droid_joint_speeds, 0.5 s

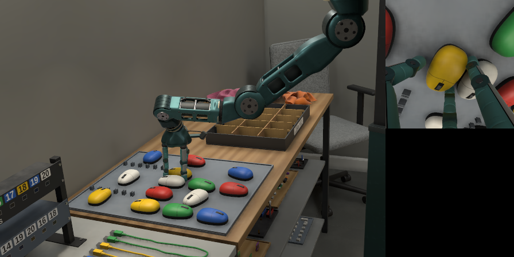R joints -39 46 50 -34 -105 -78, 515 291 32, -3 9 -100, -34 93 10, 70, tips 0 -50 152, 35 20 164, -34 20 164. Torso joints 652. Base. Camera -644 1290 701, 69 -65 -32, -70 -71 -7

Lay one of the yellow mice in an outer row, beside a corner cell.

[0.00, 0.00, 0.00, 0.00, 0.00, 0.00, 0.56, 0.000, 0.019, 0.008, 0.000, 0.000, 0.000, 0.000, 0.000, 0.000, 0.000, 0.000, 0.000, 0.000]
